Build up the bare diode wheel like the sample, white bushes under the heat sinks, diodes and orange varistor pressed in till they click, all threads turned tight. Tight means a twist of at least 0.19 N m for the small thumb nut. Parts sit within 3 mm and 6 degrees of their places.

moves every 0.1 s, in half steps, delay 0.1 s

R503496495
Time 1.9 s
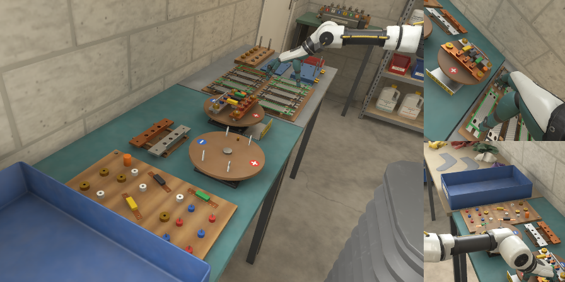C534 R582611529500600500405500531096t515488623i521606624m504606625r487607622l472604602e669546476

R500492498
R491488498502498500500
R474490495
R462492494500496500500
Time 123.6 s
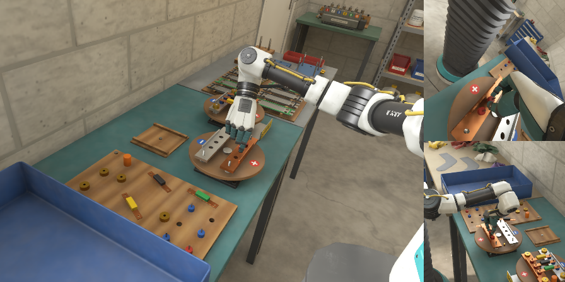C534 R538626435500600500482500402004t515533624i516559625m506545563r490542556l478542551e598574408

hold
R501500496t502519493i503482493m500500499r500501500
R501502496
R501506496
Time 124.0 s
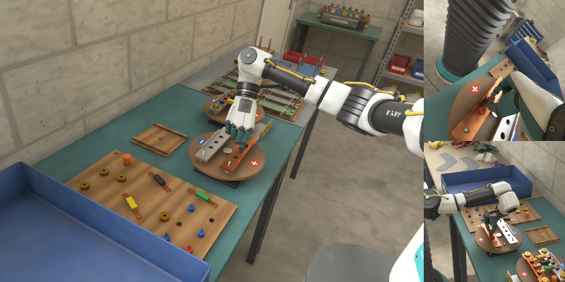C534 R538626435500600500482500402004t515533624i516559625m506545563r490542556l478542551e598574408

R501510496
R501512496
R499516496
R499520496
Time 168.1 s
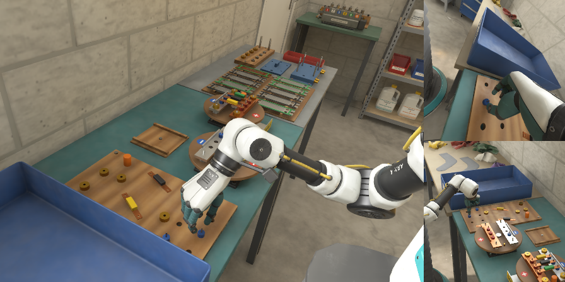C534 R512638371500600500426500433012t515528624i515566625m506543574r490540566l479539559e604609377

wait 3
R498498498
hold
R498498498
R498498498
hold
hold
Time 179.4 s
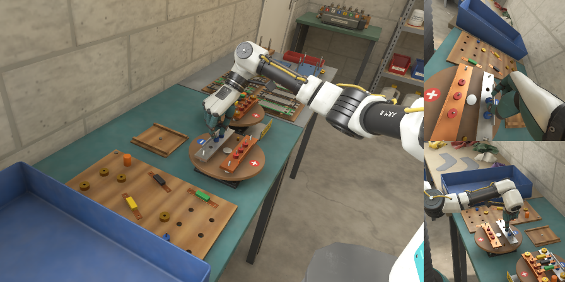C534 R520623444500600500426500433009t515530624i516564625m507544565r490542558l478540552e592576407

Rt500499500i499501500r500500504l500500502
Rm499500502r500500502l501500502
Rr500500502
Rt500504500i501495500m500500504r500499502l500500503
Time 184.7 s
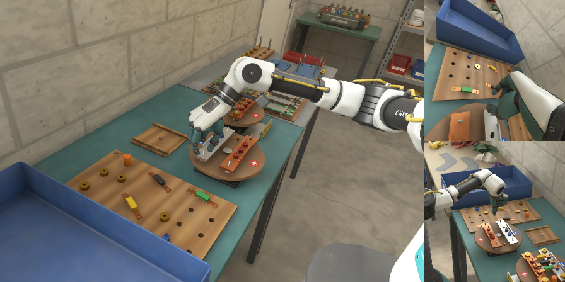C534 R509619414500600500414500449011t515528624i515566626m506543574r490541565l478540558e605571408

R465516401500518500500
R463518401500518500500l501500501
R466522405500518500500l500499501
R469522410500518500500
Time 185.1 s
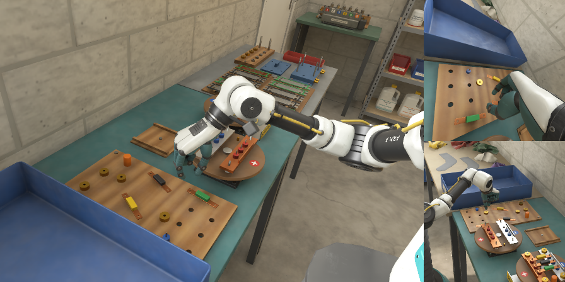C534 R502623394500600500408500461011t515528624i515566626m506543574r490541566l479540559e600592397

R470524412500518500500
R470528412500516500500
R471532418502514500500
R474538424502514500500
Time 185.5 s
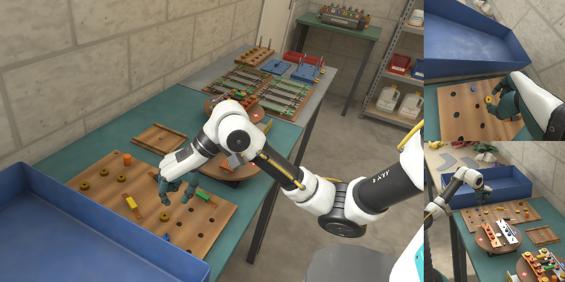C534 R495629376500600499404500473011t515528624i515566626m506543574r490541566l478539560e587616369

R482536442500510500500
R491532465500506500500
R495522485
R499514494
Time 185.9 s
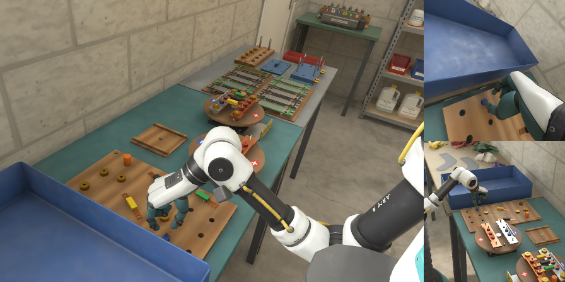C534 R492637366500600500402500479011t515528624i515566626m506543574r490541566l478539560e579623345

R500506498
hold
hold
hold
hold
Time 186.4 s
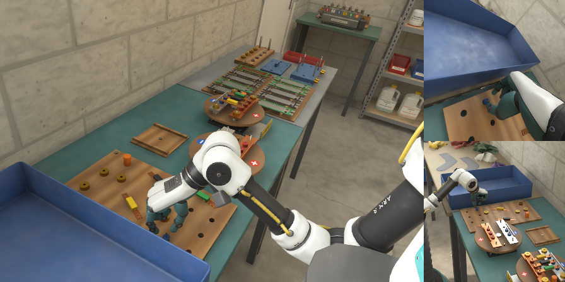C534 R492638366500600500402500479011t515528624i515566626m506543574r490541566l478539560e579623343

hold
hold
hold
R498498498
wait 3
R505510497
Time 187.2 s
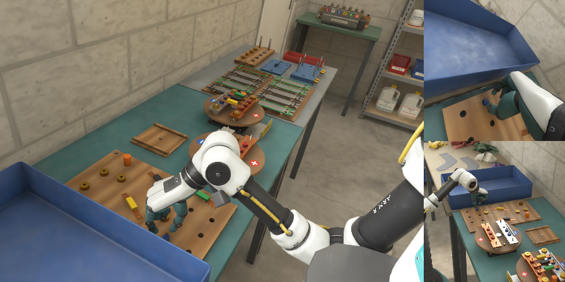C534 R491638366500600500402500479011t515528624i515566626m506543574r490541566l478539560e579623343

R509522496
R507524496
R504518497
R500512498
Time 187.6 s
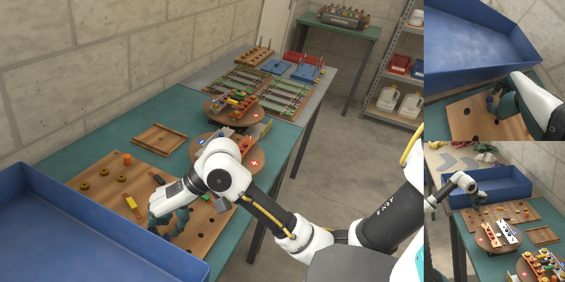C534 R493642366500600500402500479011t515528624i515566626m506543574r490541566l478539560e582623342

R500506498
R499502496
hold
R500498498
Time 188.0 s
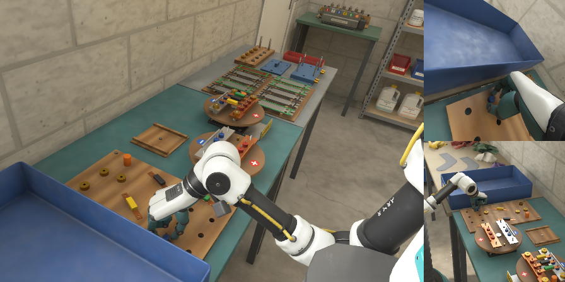C534 R493644366500600500402500479011t515528624i515566626m506543574r490541566l478539560e582624341

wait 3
Rt500503501i501494500
hold
R500498498t500504500i501493499
Rt500506500i500493500
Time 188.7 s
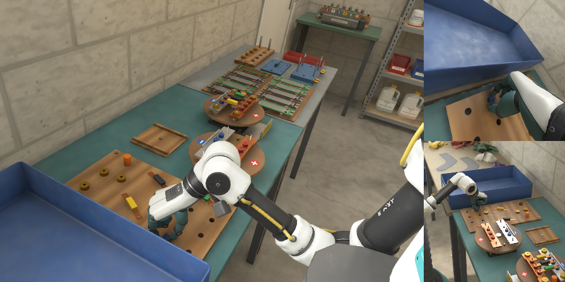C534 R493644366500600500402500479006t515531625i516561626m506543574r490541566l478539560e582624341

Rt500502499i500498499
Rt501508497i501493497m500500499r500500499l501500499
Rt501515495i502486494m501500497r500500497l501500497
Rt502519493i503482493
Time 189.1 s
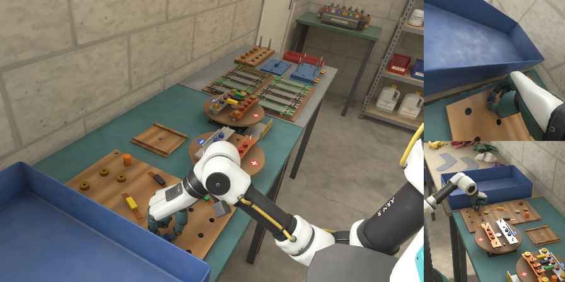C534 R493644366500600500402500479004t515532624i516559625m506543573r490541565l479539559e582624341

Rm500500497r500500497l501500497
Rm500500497r500500497
Rt501517494m500500497l501501498
Rm500500497r500500497l500500498
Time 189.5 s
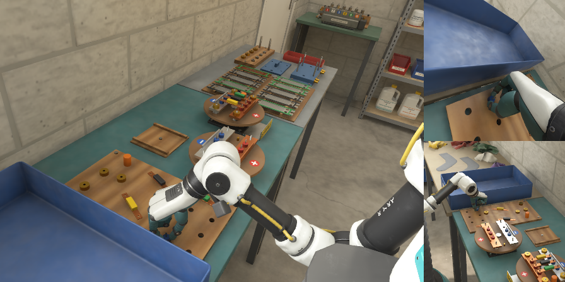C534 R493644366500600500402500479003t516533624i517559625m506543569r490540561l479539555e582624341

hold
R500490498m500500497r500501497l500500498
R500480498
R505462513500498500500t502517494m500500497l500501498
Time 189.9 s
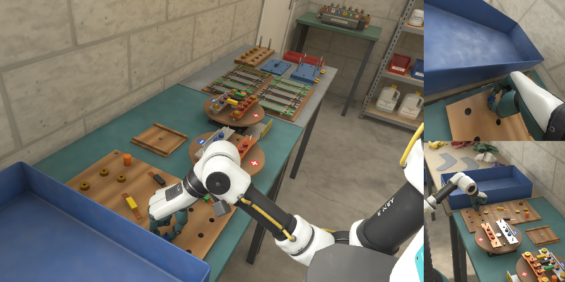C534 R493643366500600500402500479003t515533624i517559625m507544566r490541558l479540553e582624341

R512444538500494500500m500501498r500501498
R519440563500490500500
R524448579500488500500
R528454584500486500500m500501499r499501499l500501499
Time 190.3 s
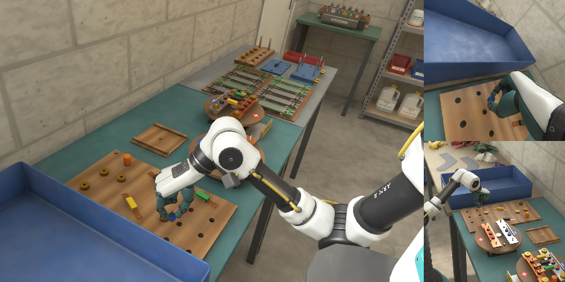C534 R496633376500600500403500474003t515533624i517559625m507544563r490542556l478541551e585620357

R530460584500486500500
R530466586500486500500
R529468592500484500500
R531468598500484500500
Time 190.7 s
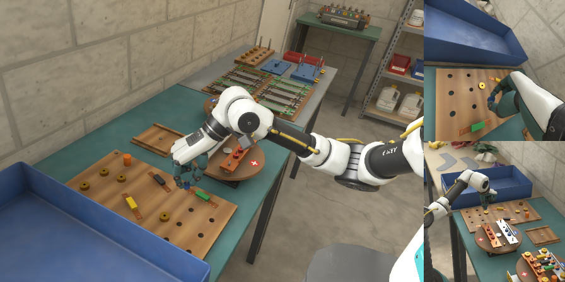C534 R502626394500600500407500464004t515533624i517559625m507545563r490543555l478542551e598601389

R533470599500484500500
R533472601500484500500
R531476602500484500500
R531482598498484500500
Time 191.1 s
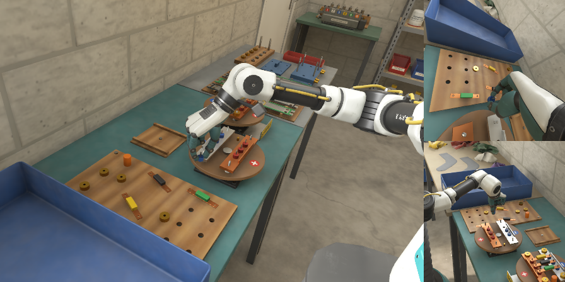C534 R509620416500600501412500453004t515533624i517559625m507545563r490543555l478542550e606574407

R529492592500486500500
R527502580500486500500
R519514553500490500500
R510518529
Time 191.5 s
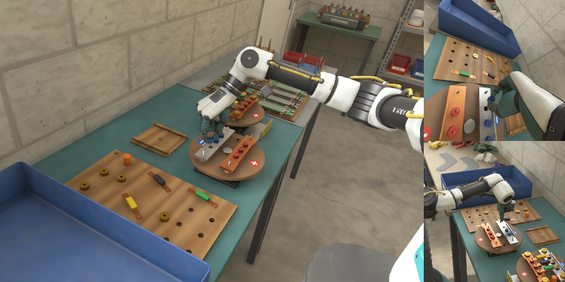C534 R515620434499600500417499445004t515533624i517559625m507545563r490543555l478542550e602571409

R506514509502498498500t503517494
R502508500
hold
hold
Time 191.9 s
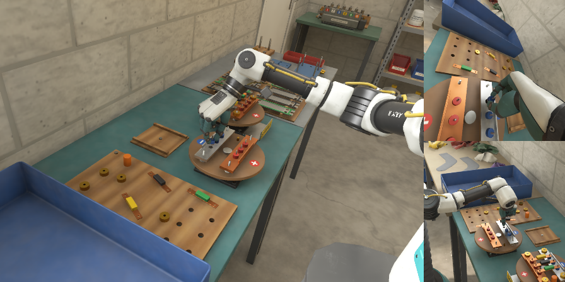C534 R516623437500600500418500443004t516533624i517559625m507545563r490543555l478542550e599574408

hold
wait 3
R500502498
R500506500
R500506500
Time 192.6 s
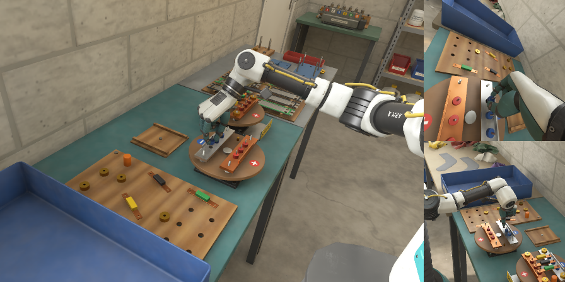C534 R516624437500600500418500443004t516533624i517559625m507545563r490543555l478542550e599575407

R500504498
R500502498
R502500498
R502500498
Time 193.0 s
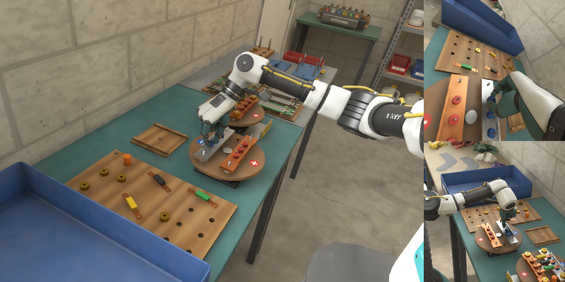C534 R516625437500600500418500443004t516533624i517559625m507545563r490543555l478542550e598576407

hold
R502500498
hold
hold
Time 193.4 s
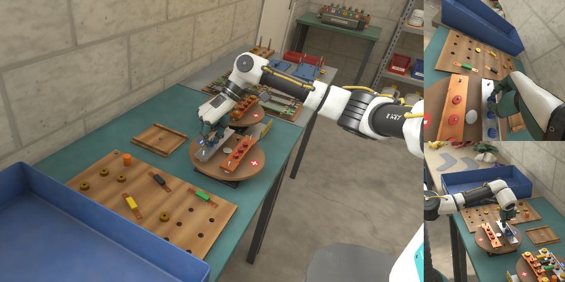C534 R516626437500600500418500443004t516533624i517559625m507545563r490543555l478542550e598576407

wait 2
R502502498
R502506498
R500510498
R500512498
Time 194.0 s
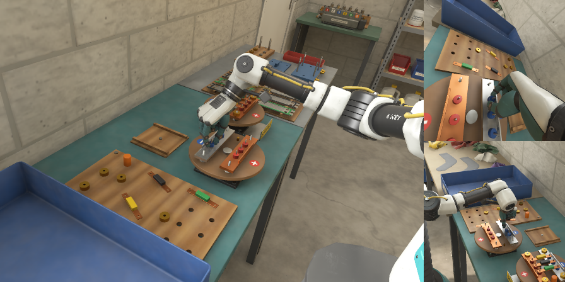C534 R516626437500600500418500443003t516534624i517559625m507545563r490543555l478542550e598577407

R502516498
R502518498
R500522498
R500524498
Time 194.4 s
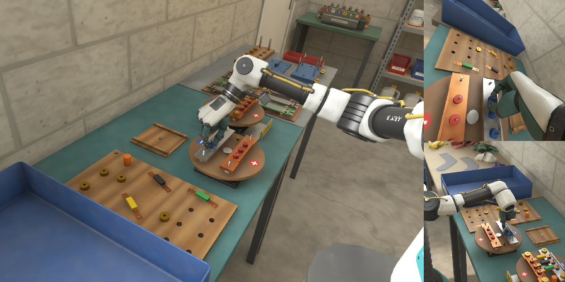C534 R516627437500600500418500443004t516533624i517559625m507545563r490543555l478542550e598578406

R502528500
hold
R502526500
R502518500
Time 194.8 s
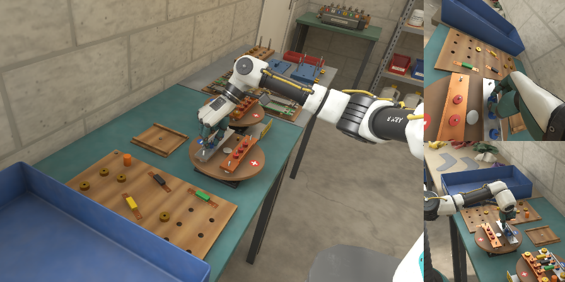C534 R516627437499600500418499443004t516533624i517558625m507545563r490543555l478542550e597578406

R502508500
R502500498
R502494498
R502492498
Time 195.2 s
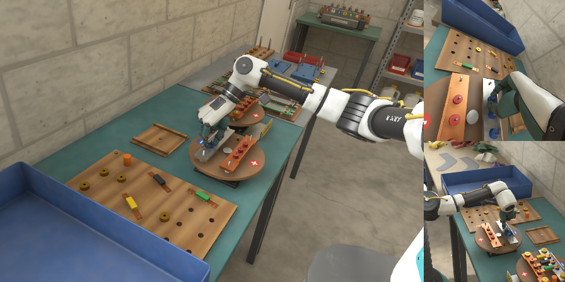C534 R516627437500600500418500443004t516533624i517559625m507545563r490543555l478542550e598578406

Rt501517494
hold
hold
hold
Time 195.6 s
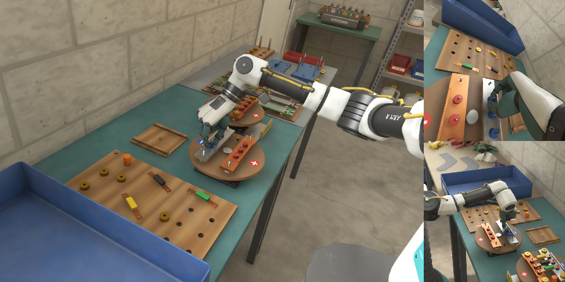C534 R516627437500600500418500443004t516533624i517559625m507545563r490543555l478542550e598577406

R500496498t501514496i502485495
Rt500505499i500494499
Rt500499500i500501500
Rt500497500i500503500
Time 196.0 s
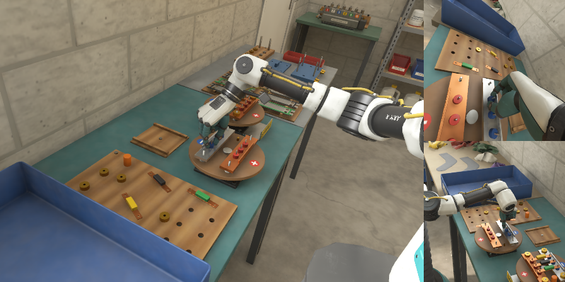C534 R516627437500600500418500443004t516533624i517560626m507545563r490543555l478542550e598577406

R502496498i500503499
Rt500498500
Rt500499500i500501500
R499496496i500502500m500499504r500498502l500499501
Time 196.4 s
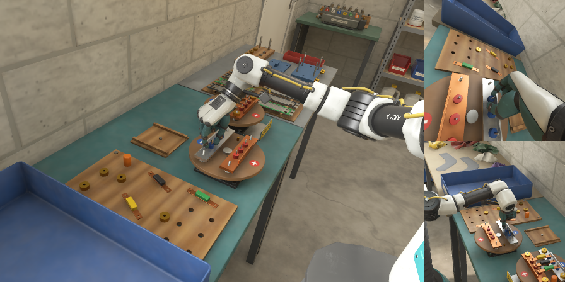C534 R516627437500600500418500443009t515530624i516563625m507545563r490543555l478542550e598577406

Rt500499500i499502500m500499506r500498506l501498505
R499492496m500500506r500499505l501499504
R502486498m500500503r500500503l501499506
R502478498m500500502r500500505
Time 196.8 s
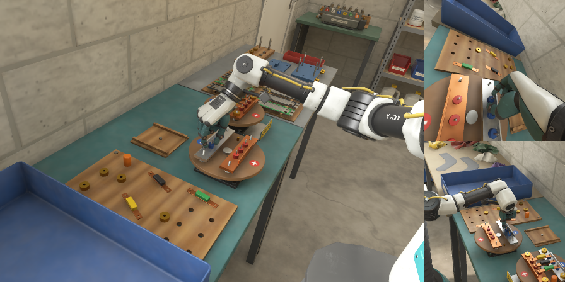C534 R516626437500600500418500443010t515529624i516565625m507544569r490541561l479540555e598577407

R502476498m500500502l500499504
R502480498r500499503l500500502
Rm500500502r500500502
Rm499500502
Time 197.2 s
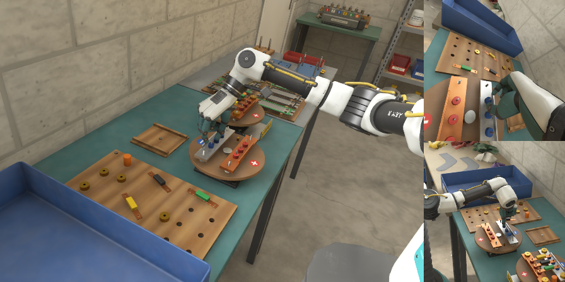C534 R516622437500600500418500443011t515529624i515565625m507544571r490540565l478539559e599574408

Rm499500502
Rm500500502
hold
R499498496t500503500i500497500
R499500496m500500501
R499502494t500503500i500496500
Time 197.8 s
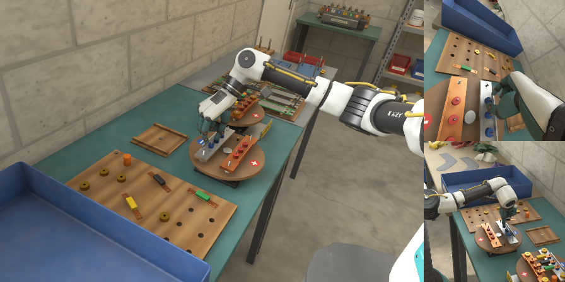C534 R516623437500600500418500443008t515530624i516564625m506544574r490540566l478539560e599574408

R501502496t499503500i500496500
R501500496i500496500
R502498498t499503500i500496500
Rt500503500i500496500
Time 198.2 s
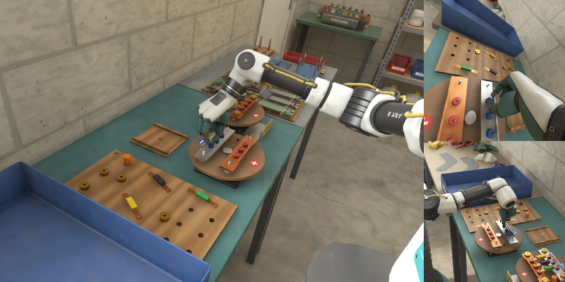C534 R516624437500600500418500443003t515534624i516559625m506544574r490540566l478539560e599575407

Ri500496500
R499498496t500503500i500496500
Rt500503500i500495500
R500498498t500503501i500495500
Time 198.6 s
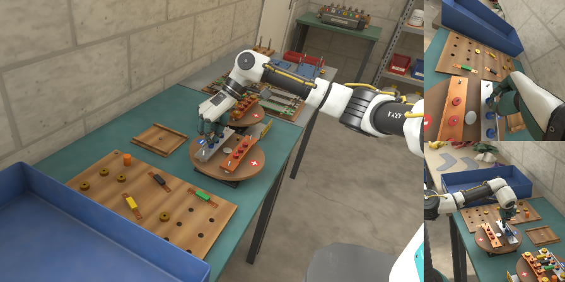C534 R516624437500600500418500443000t515537624i516555626m506544574r490540566l478539560e599575407

R502498498t501502499i501497498m500500499r500500499
Rt501504498i501495497m500500497r500500497l501500497
Ri501496498
R500500498t501507499i501493499m500500497r500500497
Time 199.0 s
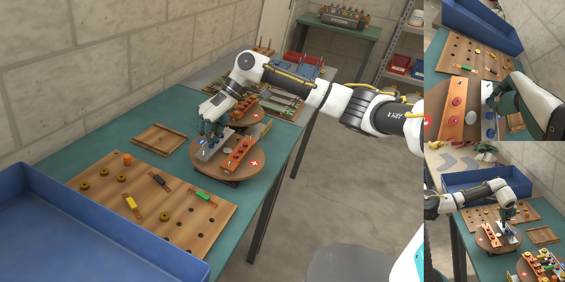C534 R516624437500600500418500443000t515537624i517553625m506544572r490540564l479539558e599575407

R500502498t500507499m500500497r500500497l500500498
R500506498m500500497l500500498
R500512500m500500497r500501498l500501498
R500516500
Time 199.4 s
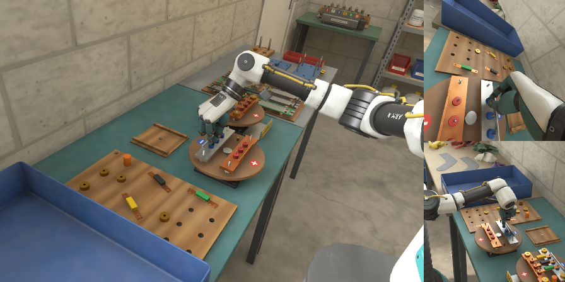C534 R516625437500600500418500443000t515538625i517552626m506544568r490540561l479539555e599576407

R500518500
R502520498t502507498m500500499r500501499l500501499
R502524498
R500530498
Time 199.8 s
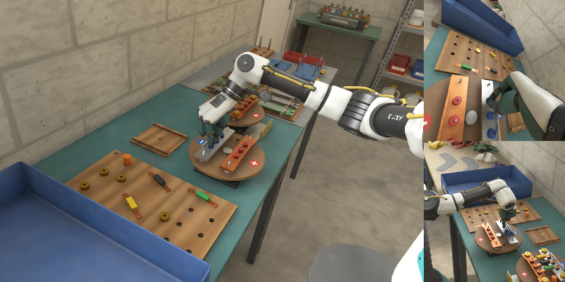C534 R516625437500600501418500443000t514538624i517552626m506544567r490541560l478541554e598577407

R500534498
R500538498
R500538500
R500536500
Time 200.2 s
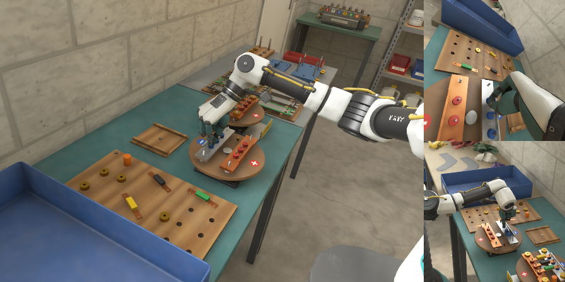C534 R516625437499600501418500443000t514538624i517551626m506544566r490542559l478541554e597577406

R500524500
R502512498
R500502498
R502494498
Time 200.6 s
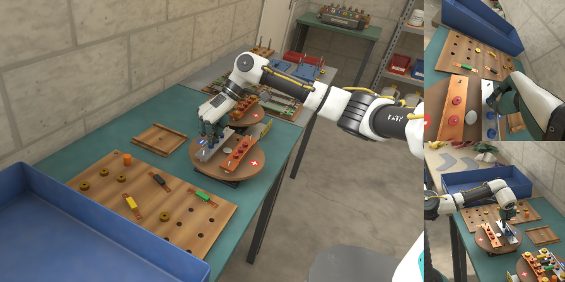C534 R516625437500600500418500443000t515538624i517552626m506544566r490542559l478541554e598577406

R502492498
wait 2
Rt500503499i500496499
R500492498t500501500i500499500
R500490498t500498500i500502500
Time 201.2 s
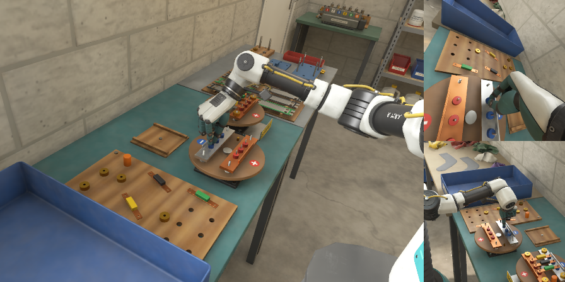C534 R516625437500600500418500443000t515538624i517552626m506544566r490542559l478541554e599576407

R502486498t500496500i500504500
R499478496t500491499i498513500m500500502r500500501l500499501
R493472495500502500500t500486499i498523498m500499504r500500502
R466468493500508500500t501491500i499516498m500500505l500500502
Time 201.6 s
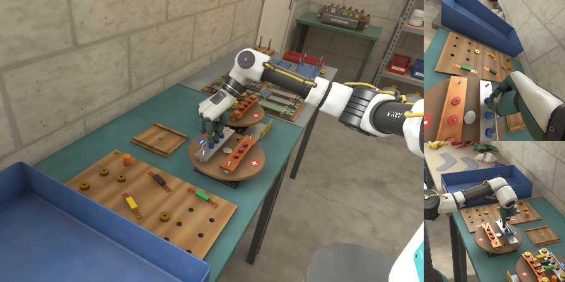C534 R516622437500600500418500443002t515533624i516556627m506544567r490542560l478541554e599574408

R436470489500516500500i500507499m500500502r500500502l500500502
R411482484500522500500i500499500m500500502r500500502
R398494482500526500500m500500502r500500502l500500502
R396504483500526500500r500500502
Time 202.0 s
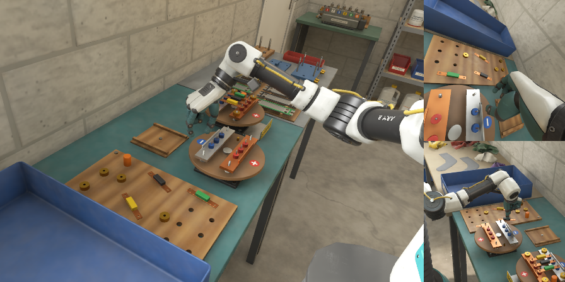C534 R504617436500600500412500452019t515524624i515571625m507544571r490542562l478540556e588582405

R396510483502526500500m500500502r500500502l500500502
R401516484502526500500
R401520484502526502500r500499501
R405526485502526502500r500499501l501499501
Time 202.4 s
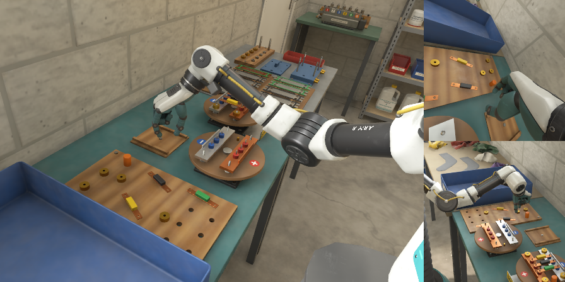C534 R482620433500600499405500469018t515524624i515571625m507543574r490542565l478540558e564590394

R407532485502524500500r500499501
R418538486502522500500
R434542489502518502500
R460540494502512502500
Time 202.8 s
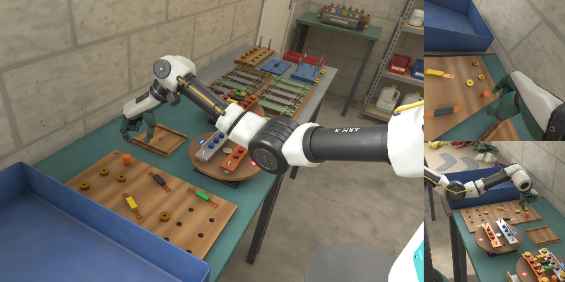C534 R463626430501600499401500486018t515524624i515571625m507543574r490540566l479539559e545588384

R481532496502506502500
R496520499
R502510500
hold
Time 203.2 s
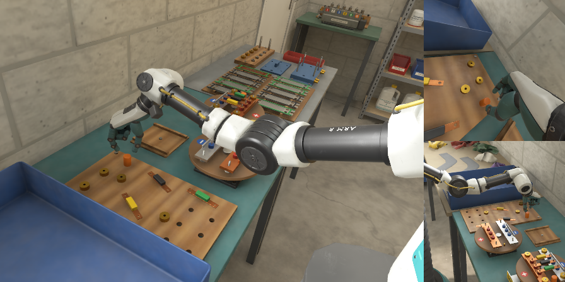C534 R456634429500600499400500492018t515524624i515571625m507543574r490540566l479539559e539586381

hold
hold
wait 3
R505496495
hold
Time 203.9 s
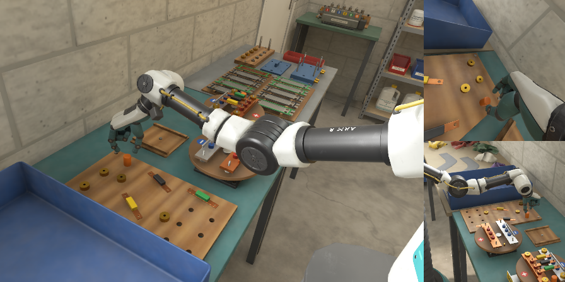C534 R457634430500600500400500492018t515524624i515571625m507543574r490540566l479539559e539586380

R504496497
hold
hold
hold
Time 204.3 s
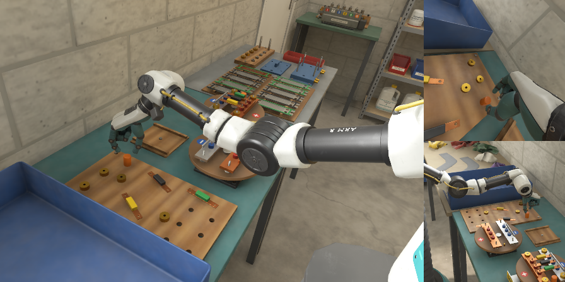C534 R457634430500600500400500492018t515524624i515571625m507543574r490540566l479539559e540587380

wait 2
R503508493
R504518491
R502522491
R501516496
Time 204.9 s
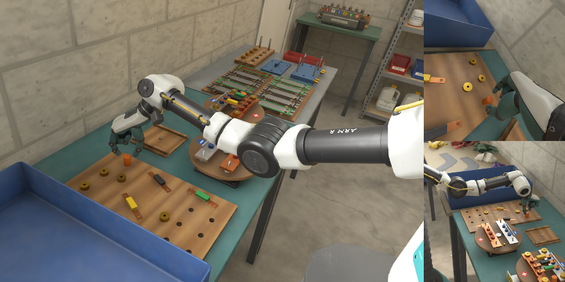C534 R457637429500600500400500492018t515524624i515571625m507543574r490540566l479539559e540587380

R501508496
R501502496
R501500496
hold
